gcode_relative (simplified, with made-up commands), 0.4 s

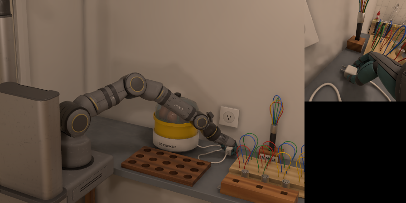R 591 -402 863, 58 4 -82, -2 -100 -6, 21, tips 13 21 104, 18 54 105, 3 55 105. Base. Camera -1160 -934 1701, 84 43 -33, 47 -88 3

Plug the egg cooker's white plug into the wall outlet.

G91 G1 X16.9 Y16.6 Z66.6 A0.0 B0.0 C1.1 S6.0
